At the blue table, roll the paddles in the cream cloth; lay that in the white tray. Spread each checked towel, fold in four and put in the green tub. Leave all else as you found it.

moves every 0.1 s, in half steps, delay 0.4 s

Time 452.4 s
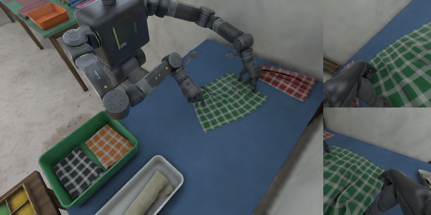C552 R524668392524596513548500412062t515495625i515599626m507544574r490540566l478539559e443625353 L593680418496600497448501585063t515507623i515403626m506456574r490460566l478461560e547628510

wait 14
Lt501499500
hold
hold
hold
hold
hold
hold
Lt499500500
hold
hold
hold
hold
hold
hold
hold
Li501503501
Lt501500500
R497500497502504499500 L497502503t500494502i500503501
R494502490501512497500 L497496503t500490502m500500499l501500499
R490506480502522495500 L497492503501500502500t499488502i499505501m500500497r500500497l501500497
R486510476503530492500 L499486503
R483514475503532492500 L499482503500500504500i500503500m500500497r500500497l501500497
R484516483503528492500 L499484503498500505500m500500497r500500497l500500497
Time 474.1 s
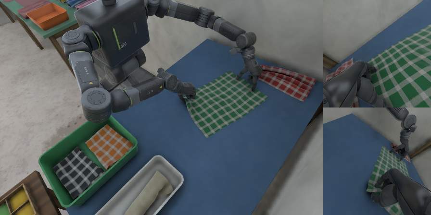C552 R512679402500600500589500545005t515533624i516563625m507543574r490540566l478539559e432610342 L593680420486598490448501585069t515513623i515401625m506456575r490460566l478461560e547629511

Rt500505500i501495500 Li500502500
Rt500505500i501494500 Li500502501
Rt500506500i501494500 Li500502501
Rt500507500i501492499 Li500503501
Rt500508499i500495499
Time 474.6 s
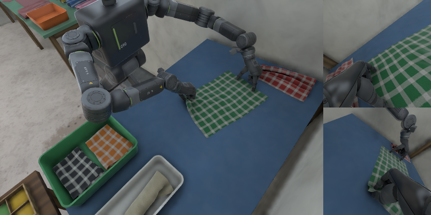C552 R512679402500600500589500545000t515539625i516558626m507543574r490540566l478539559e432610342 L593680420486598490448501585069t515513623i515402625m506456575r490460566l478461560e547629511

Rt501507497i501491497m500500499r500500499 Li500502500
Rt501513496i502485495m500500497r500500497l501500498 Li500501500
hold
Rm500500497r500500497l501501497
Rm500500497r500500497
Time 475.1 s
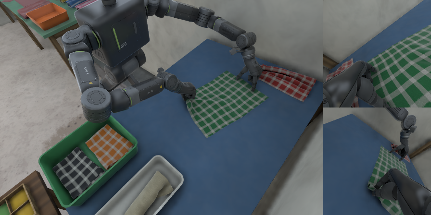C552 R512679402500600500589500545000t514540626i516556627m507543574r490540566l478539559e432610342 L593680420486598490448501585068t515513623i515403626m506456575r490460566l478461560e547629511

Rm500500497r500500497l500500498
Rm500500497r500500497l500500498
Rm500500497r500500497l500500498
Rm500500497r500501498l500501498
Rr500501498
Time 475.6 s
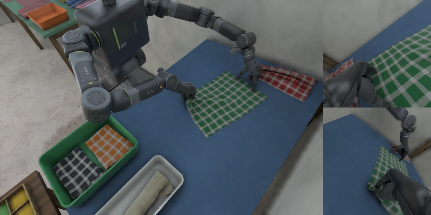C552 R512679402500600500589500545000t514541626i516556627m507544569r490540561l479540556e432610342 L593680420486598490448501585068t515513623i515403626m506456575r490460566l478461560e547629511

Rm500501498l500501499
Rr500501499 Li501501500
hold
hold
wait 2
Li499502501
